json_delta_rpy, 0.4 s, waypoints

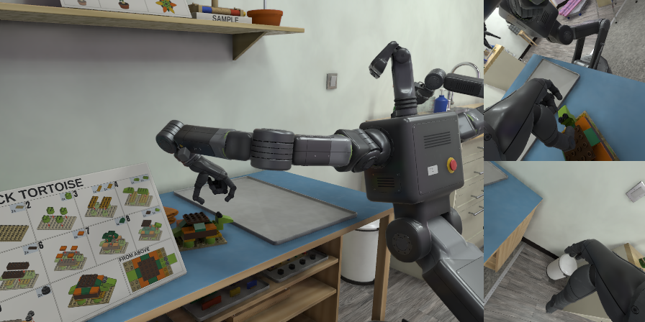R 319 -386 1004, 0 0 -100, 100 0 0, 96, tips 15 -12 123, 21 106 124, 4 106 125, -13 107 122, -28 104 102. L 285 567 871, 1 -4 -100, 39 92 -3, 37, tips 14 -11 113, 15 -83 114, 6 -43 74, -10 -40 66, -21 -39 59. Base. Camera -657 1150 1254, 79 -57 -23, -58 -81 0

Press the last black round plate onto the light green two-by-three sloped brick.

{"right": {"position": {"x": 0.1, "y": -0.6, "z": -0.4}, "rotation": {"roll": 0.1, "pitch": 0.1, "yaw": 0.0}}, "left": {"position": {"x": 45.4, "y": -2.6, "z": 41.7}, "rotation": {"roll": 1.9, "pitch": 0.6, "yaw": -5.7}, "thumb": {"thumb_x": 1.0, "thumb_y": -0.1, "thumb_z": 0.0}, "index": {"index_x": 0.6, "index_y": -0.4, "index_z": 0.8}, "middle": {"middle_x": 0.0, "middle_y": 0.0, "middle_z": 0.1}, "ring": {"ring_x": 0.0, "ring_y": 0.1, "ring_z": 0.0}, "little": {"little_x": 0.8, "little_y": 0.3, "little_z": 0.1}}, "base": {"forward": 0.1, "left": 0.0, "turn_left": 0.0}}
